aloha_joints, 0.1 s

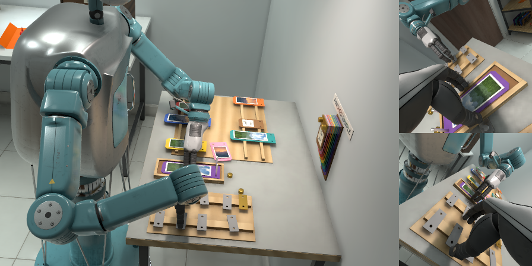R joints 12 57 3 114 97 -92 -63, 362 -320 43, 0 3 -100, 2 100 3, 64, tips 15 7 125, 21 86 126, 4 86 125. L joints 52 5 -60 104 54 -80 -14, 366 -105 25, -1 -1 -100, -1 100 -1, 64, tips 15 -7 125, 21 -86 125, 4 -86 126. Torso joints 271. Base. Camera 390 -1080 808, 0 83 -56, 100 5 7
[0.906, 0.095, -1.052, 1.815, 0.941, -1.402, -0.239, 0.67, 0.015, -0.007, 0.125, 0.021, -0.086, 0.125, 0.004, -0.086, 0.126, 0.203, 0.996, 0.052, 1.985, 1.691, -1.602, -1.106, 0.67, 0.015, 0.007, 0.125, 0.021, 0.086, 0.126, 0.004, 0.086, 0.125, 0.271, 0.000, 0.000, 0.000]

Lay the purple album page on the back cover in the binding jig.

[0.928, 0.086, -1.041, 1.828, 0.956, -1.433, -0.218, 0.69, 0.015, -0.007, 0.125, 0.021, -0.086, 0.125, 0.004, -0.091, 0.126, 0.203, 0.996, 0.053, 1.986, 1.691, -1.602, -1.105, 0.67, 0.015, 0.007, 0.125, 0.021, 0.087, 0.126, 0.004, 0.086, 0.125, 0.271, 0.000, 0.000, 0.000]
